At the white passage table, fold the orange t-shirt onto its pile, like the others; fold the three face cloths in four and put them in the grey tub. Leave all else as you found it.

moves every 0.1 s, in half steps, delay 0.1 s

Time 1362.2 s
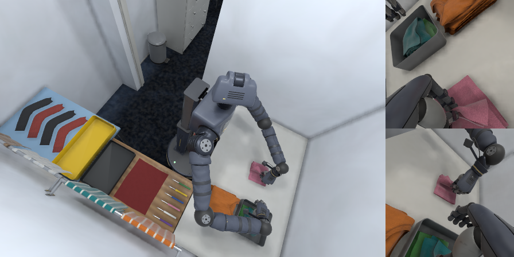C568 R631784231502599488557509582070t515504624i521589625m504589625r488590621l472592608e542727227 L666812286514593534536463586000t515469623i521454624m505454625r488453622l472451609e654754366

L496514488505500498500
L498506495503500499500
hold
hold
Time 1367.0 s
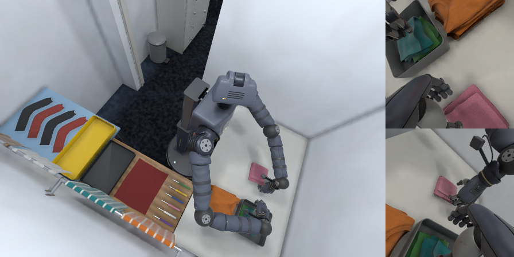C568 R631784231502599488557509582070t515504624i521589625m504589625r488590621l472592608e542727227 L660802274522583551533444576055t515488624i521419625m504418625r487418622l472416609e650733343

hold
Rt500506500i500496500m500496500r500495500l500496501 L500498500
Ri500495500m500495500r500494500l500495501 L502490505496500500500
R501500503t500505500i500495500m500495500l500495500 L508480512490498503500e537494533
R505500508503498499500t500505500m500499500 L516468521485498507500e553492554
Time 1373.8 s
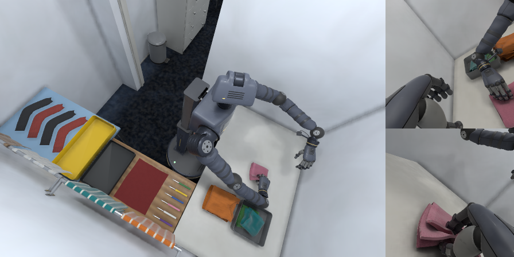C568 R665822284517589542534455583013t515526625i521556626m504553627r488552622l473552610e591751269 L704761302494596473521528594055t515488624i521419625m504418625r487418622l472416609e674733403

R497506501t506549474i497472485m501484491
Ri497472485
Ri497471485m501483491r502492496
Rt505546474
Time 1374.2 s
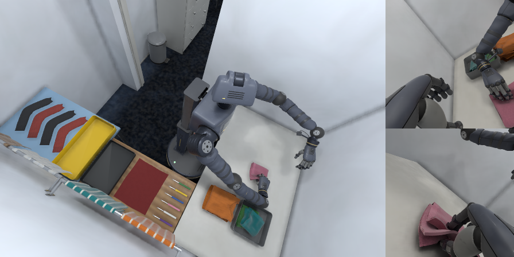C568 R665823284517589542533455583007t517531624i521554626m507553626r487549623l473549610e591751269 L704761303494596473521528594055t515488624i521419625m504418625r487418622l472416609e674733403

Ri496470485m499482491
Rt505547474i496469485
Ri496469484m501482491
Rt505549473m501482490
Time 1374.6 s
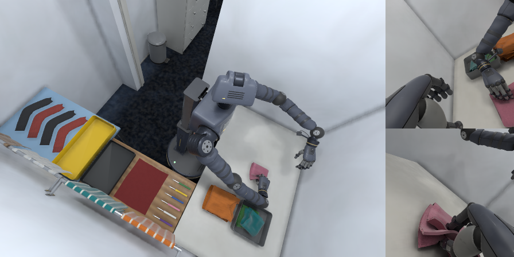C568 R664822284517589542533455583007t516531624i522553626m504552627r488547622l473549610e591751269 L704761303494596473521528594055t515488624i521419625m504418625r487418622l472416609e674733403

hold
Ri496470484
hold
R499504497
R499502497
R500496500
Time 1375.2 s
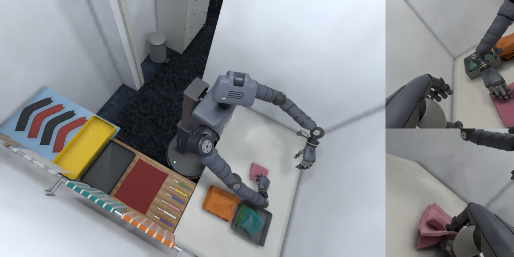C568 R665822284517589542533455583006t516530625i522552626m504551627r488547622l473549610e590751269 L704761303494596473521528594055t515488624i521419625m504418625r487418622l472416609e674733403

R500488500
R500482500
R501476503497502501500e469504467
R500472504495504502500
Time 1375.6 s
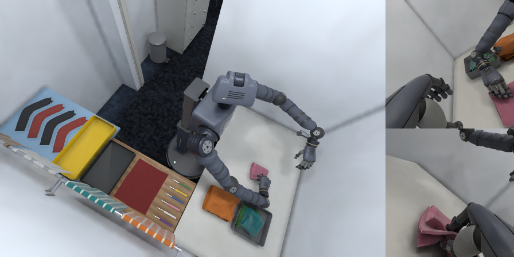C568 R665819284517590541534456583006t516531625i522552626m504551627r488546622l473549610e586753265 L704761302494596473521528594055t515488624i521419625m504418625r487418622l472416609e674733403

R500470506492504504500
R499472508492502504500
R500476506492502504500
R498480506495502502500
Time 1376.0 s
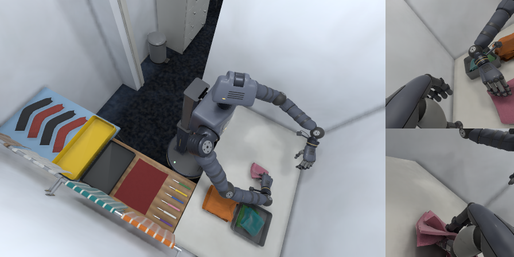C568 R665813286515592535537461585006t516530625i522552626m504551627r488546621l473549610e579753258 L704761302494596473521528594055t515488624i521419625m504418625r487418622l472416609e674733403

R499484504497502501500
R499490502
hold
hold
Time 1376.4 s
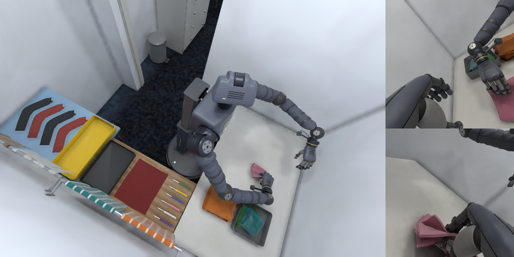C568 R664810286515593533538464585006t516530625i522552626m504551627r488546621l473549610e577752255 L704761302494596473521528594055t515488624i521419625m504418625r487418622l472416609e674733403

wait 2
R497488501497502501500
R495472502
R493456502496504500500
R490444503495506502500e475476463
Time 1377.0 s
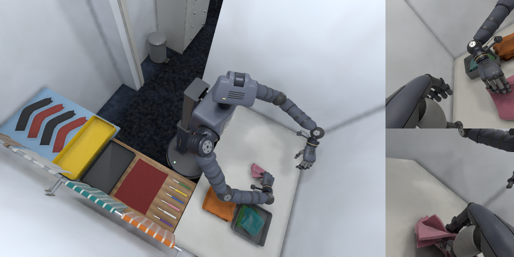C568 R664808286515594532539465585006t516530625i522552626m504551627r488546621l473549610e575752253 L704761302494596473521528594055t515488624i521419625m504418625r487418622l472416609e674733403

R491432501494508504500e477464458
R492424499494508504500
R493426495494512504500
R495436492494516504500
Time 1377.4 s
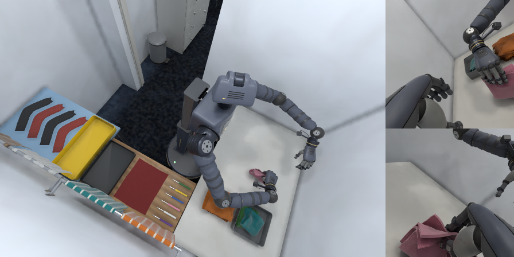C568 R662793286514595527544470584006t516530625i522551626m504551627r488546621l473549610e570745245 L704761302494596473521528594055t515488624i521419625m504418625r487418622l472416609e674733403

R493452485497522503500
R491466478499528502500t506550472
R488472470499530502500
R484472462499530502500
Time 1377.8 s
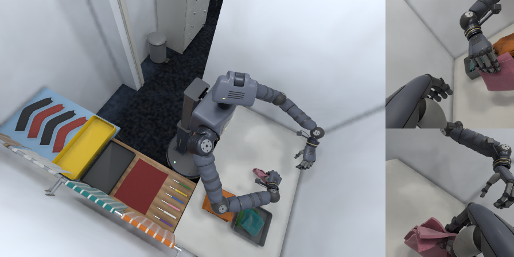C568 R661782283516596521558473577006t515530625i522551626m504551627r488546621l473549610e564739238 L704761302494596473521528594055t515488624i521419625m504418625r487418622l472416609e674733403

R484472456499530504500
R485474450499530504500e460468475
R482474444497530501500
R481476442497530501500
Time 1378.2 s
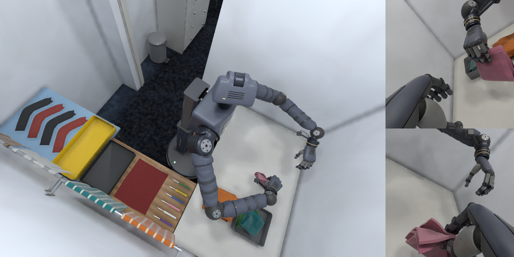C568 R658776273518597516575476562006t514530625i522551626m504551627r488546621l473549610e555734232 L704761302494596473521528594055t515488624i521419625m504418625r487418622l472416609e674733403

R481480442499530504500t508551472
R482482440499530504500
R483484443497530501500
R487488444497530501500
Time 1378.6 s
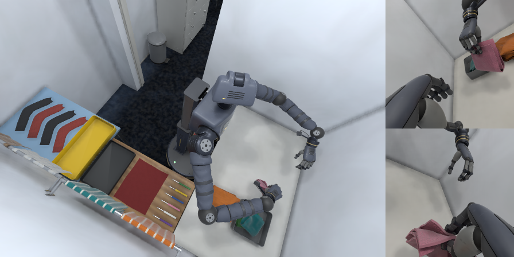C568 R654771260520597511587478543006t513529625i522550626m504551627r488546621l473549610e546729229 L704761302494596473521528594055t515488624i521419625m504418625r487418622l472416609e674733403

R488492446499530502500
R490496447500530500500
R490500445499530497500
R492502442499530497500
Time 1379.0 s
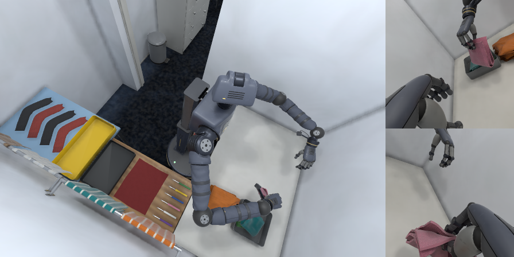C568 R651769247521598505595478522006t512529625i522550625m504551627r488547622l473549610e540726227 L704761302494596473521528594055t515488624i521419625m504418625r487418622l472416609e674733403

R493502438500530496500
R495504434500530496500
R497506433500530496500e490496498
R500506436500530496500
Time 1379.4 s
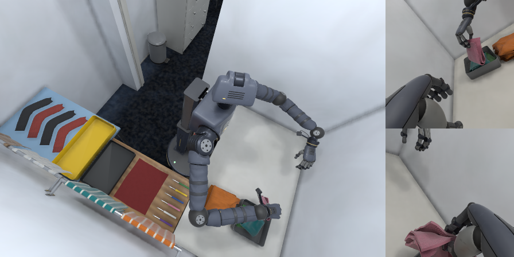C568 R650770233524597499597476500006t510529625i522549625m504551627r488548622l473549610e535726227 L704761302494596473521528594055t515488624i521419625m504418625r487418622l472416609e674733403

R501504439498530495500
R500506442498530495500
R502506449500530496500
R503508456499530497500
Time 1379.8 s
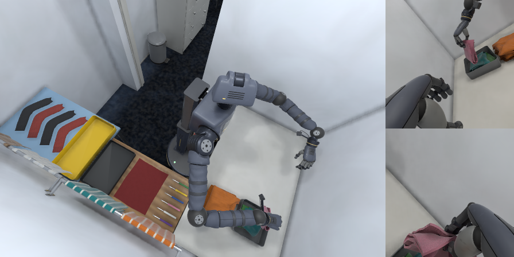C568 R650771219527596493594472479006t509529625i521548625m504551627r488548622l473549610e534727227 L704761302494596473521528594055t515488624i521419625m504418625r487418622l472416609e674733403

R505508468499530497500
R508510477500528496500t513552472
R514526480499518497500
R518540481
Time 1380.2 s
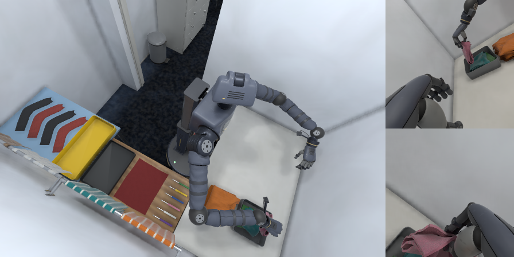C568 R651773211527595487586470459005t508529624i521548625m504551627r488549623l473549610e536731229 L704761302494596473521528594055t515488624i521419625m504418625r487418622l472416609e674733403

R513540488
R505532493
R500516500
R499502502
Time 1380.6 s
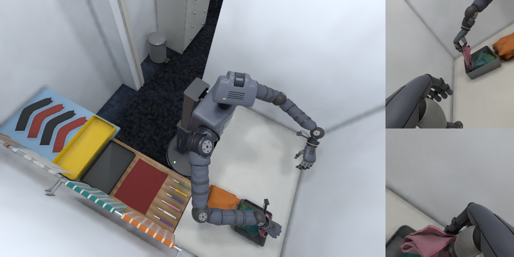C568 R654782208527595486585470456005t508529624i521548625m504551627r487549623l473549610e540735230 L704761302494596473521527594055t515488624i521419625m504418625r487418622l472416609e674733403

hold
hold
hold
hold
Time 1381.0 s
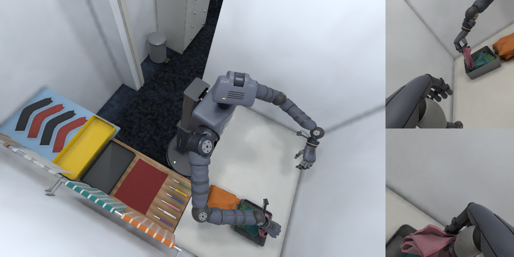C568 R654782208527595486585469457005t508529624i521548625m504551627r487549623l473549610e540736230 L704761302494596473521528594055t515488624i521419625m504418625r487418622l472416609e674733403

R500500500501500498500
hold
hold
R503506499
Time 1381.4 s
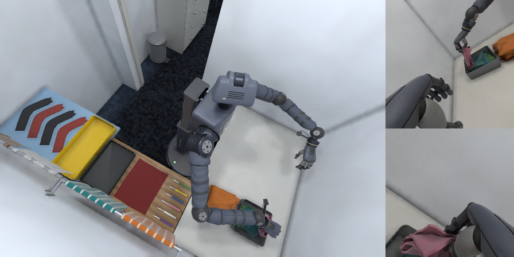C568 R654782208528595486585469457005t508529624i521548625m504551627r487549623l473549610e540736230 L704761302494596473521528594055t515488624i521419625m504418625r487418622l472416609e674733403

R505512498
R507520498
R507526498
R506532500
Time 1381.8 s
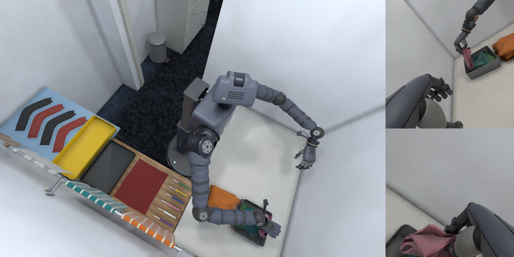C568 R655785208528595486585469457005t508529624i521548625m504551627r487549623l473549610e541737231 L704761302494596473521528594055t515488624i521419625m504418625r487418622l472416609e674733403

R499532504
R489530507
R484530509
R479528509501500503500
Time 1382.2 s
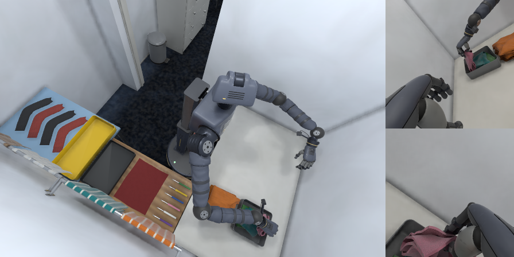C568 R655792208528595486585469457005t508529624i521548625m504551627r487549623l473549610e542740233 L704761302494596473521528594055t515488624i521419625m504418625r487418622l472416609e674733403

R479526511
R477522511501502503500e485500499
R476522513502502505500e484498498
R476520513502500505500
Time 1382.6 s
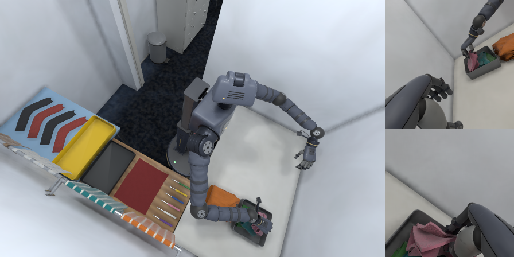C568 R650798211526596487585471456005t508529624i521547625m504551627r487549623l473549610e538742233 L704761302494596473521528594055t515488624i521419625m504418625r487418622l472416609e674733403

R475522514502500505500
R476522513504500506500
R474522512505500508500
R476520513505500510500
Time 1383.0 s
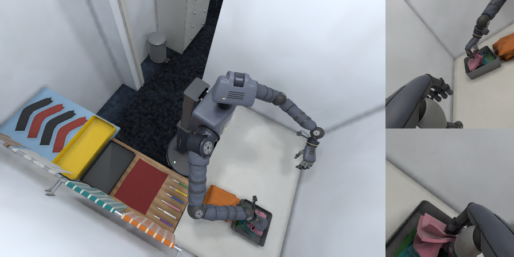C568 R645803214522597489586475456005t508529624i521547625m504551627r487549623l473549610e535742233 L704761302494596473521528594055t515488624i521419625m504418625r487418622l472416609e674733403

R478520513505500510500
R479520511505500508500
R482516508504500506500
R487510506502500505500
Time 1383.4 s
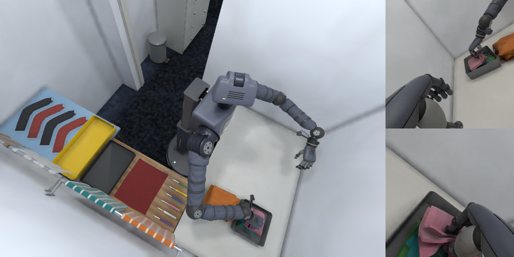C568 R639807216515599492588483455005t508529625i521547625m504551627r488549623l473549610e533742233 L704761302494596473521528594055t515488624i521419625m504418625r487418622l472416609e674733403

R492506504502500505500
R497504501
hold
hold
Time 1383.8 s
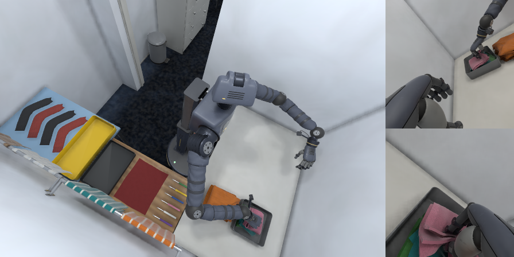C568 R637809217512599494588486455005t508529625i521547624m504550626r488549623l473549610e533742233 L704761302494596473521528594055t515488624i521419625m504418625r487418622l472416609e674733403

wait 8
R497500501t512548477i497481490m501488493r501496497l498503501
R495500502t509525492i500505501m499507499r500508500l496514503
R495500502501500503500t507492500i500529502m500530501r499531500l498531501
R495498502t507478500i500535501m501531500r499534499l502533499
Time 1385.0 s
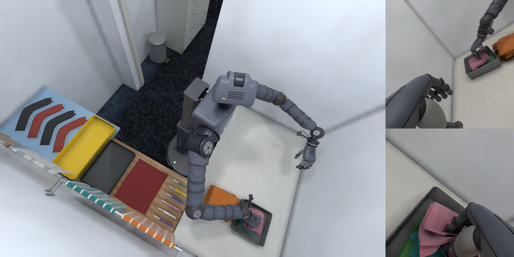C568 R637809217512599494588486455008t509532624i522553626m502557627r487555623l470558612e532742233 L704761302494596473521528594055t515488624i521419625m504418625r487418622l472416609e674733403

R495496502501500503500t506470500i498528498m502523498r501526498l503523497
R494496504501500503500t502481500i499517498m501512498l502511497
R494496504501500503500t500495500i500506499m500505499
R494498504501500503500t499501500i501501500m500501500r500501500l500505499
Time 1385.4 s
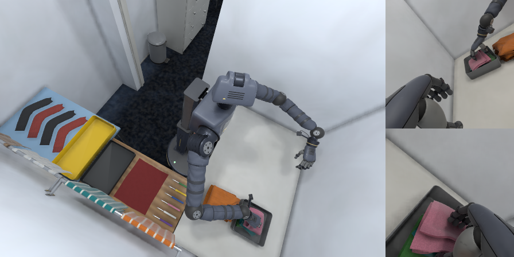C568 R636808218510599495589489455066t516505624i520587625m504586625r488587621l473585610e532741233 L704761302494596473521528594055t515488624i521419625m504418625r487418622l472416609e674733403

R495498502501500503500
R495498502501500503500i500499500
R495496502501500503500l499500500
R495496502501500503500l500499500
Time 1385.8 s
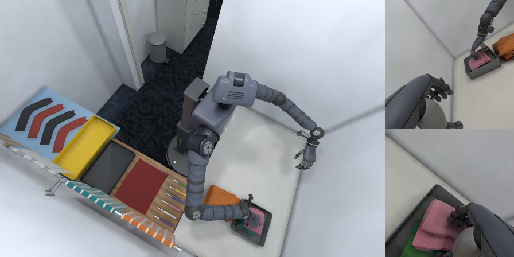C568 R634808219508600496589491455064t515507624i521586625m504586625r488587621l473590609e531740232 L704761302494596473521528594055t515488624i521419625m504418625r487418622l472416609e674733403

R494496504501500503500
R494498504501500503500
R495498502501500503500
R497496501501500503500
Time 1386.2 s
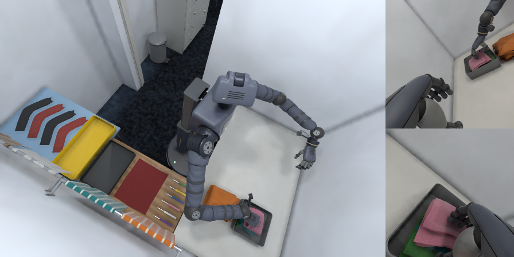C568 R633808219506600497589493455064t515507624i521586625m504586625r488587621l473589609e531739232 L704761302494596473521528594055t515488624i521419625m504418625r487418622l472416609e674733403

R497494501501500503500
R495494502501500503500
R495494502501500503500
R497494503501500503500
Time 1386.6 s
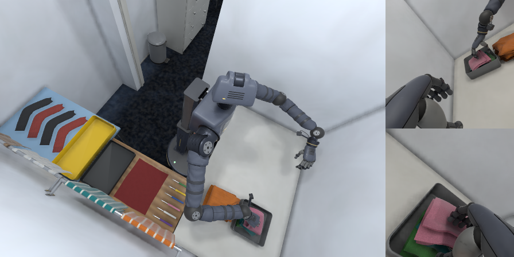C568 R632806220504600497589495454064t515507624i521586625m504586625r488587621l473589609e530738231 L704761302494596473521528594055t515488624i521419625m504418625r487418622l472416609e674733403

R497492501
R497488501
R497482501
R497478501
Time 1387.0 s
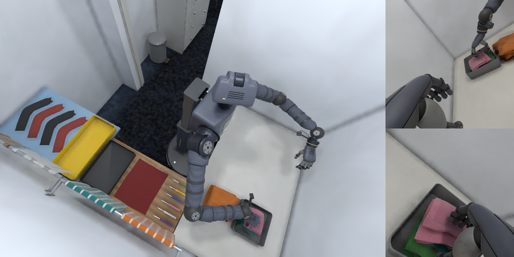C568 R631804220503600498589496454064t515507624i521586625m504586625r488587621l473589609e530737231 L704761302494596473521528594055t515488624i521419625m504418625r487418622l472416609e674733403

R500472500
R500466500
R499462502
R500460500
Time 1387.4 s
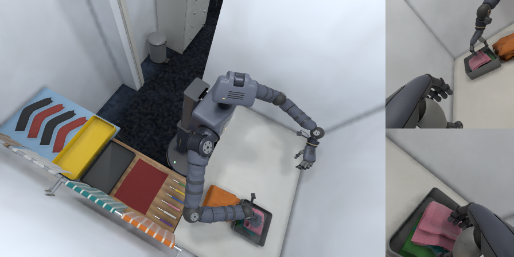C568 R631798220503600498589496455064t515507624i521586625m504586625r488587621l473589609e529735230 L704761302494596473521528594055t515488624i521419625m504418625r487418622l472416609e674733403

R500460500
R500466500e498480493
R500480500
hold
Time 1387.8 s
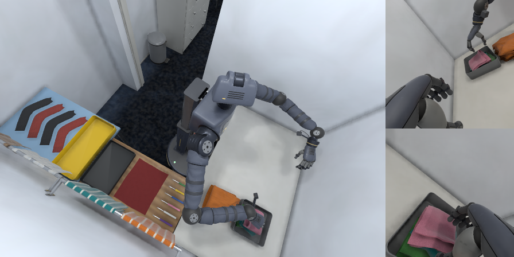C568 R631790220503600498589496454064t515507624i521586625m504586625r488587621l473589609e528731229 L704761302494596473521528594055t515488624i521419625m504418625r487418622l472416609e674733403

hold
hold
R499492502501500498500t500492500i500508500m500509500r500508500l500507498
R499482504500500496500t500487500i500513500m500513500r500512500l500511496
R499470508496500494500
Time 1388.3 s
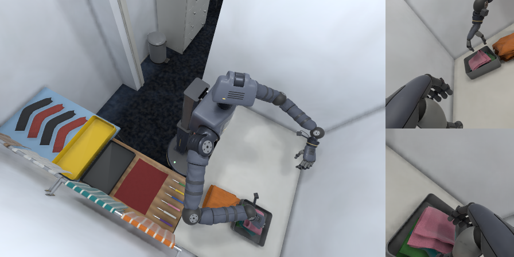C568 R631788221504600498589495454074t515503625i521591626m504591626r488592622l472593608e528731229 L704761302494596473521528594055t515488624i521419625m504418625r487418622l472416609e674733403

R498464516496500492500r500505500
R495458524496500492500
R495456532495500490500
R496458539496500488500
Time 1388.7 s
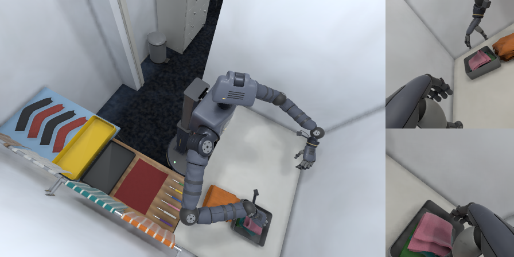C568 R631780225510599495588489455090t515494624i521599625m504599625r488600622l473599605e524729228 L704761302494596473521528594055t515488624i521419625m504418625r487418622l472416609e674733403

R496464541500500487500
R496468545502498488500
R497472548500498489500
R497474550500498489500
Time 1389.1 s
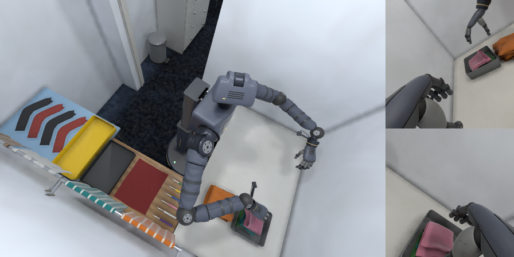C568 R630772234520598494587480455090t515494624i521599625m504599625r488600622l473599605e521727228 L704761302494596473521528594055t515488624i521419625m504418625r487418622l472416609e674733403

R496478552502498490500
R498482546501500492500
R500484540500500494500
R499488532501498496500
